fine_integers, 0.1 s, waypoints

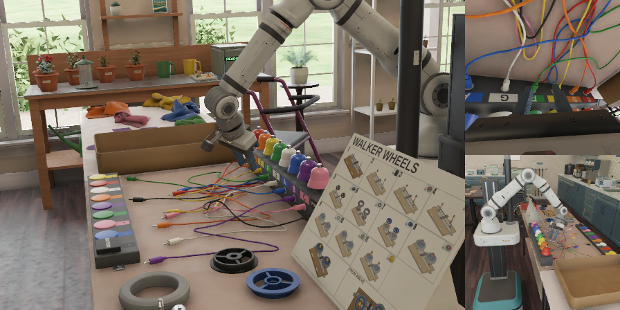R 202 474 879, 38 -37 -85, 85 51 16, 36. Base. Camera -1252 827 1302, 95 -20 -26, -22 -97 -4
20220,47393,87887,13240,22346,-1710,3633,0,0,0

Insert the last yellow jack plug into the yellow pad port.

19509,49528,87638,10401,23292,-178,4052,2,0,-1
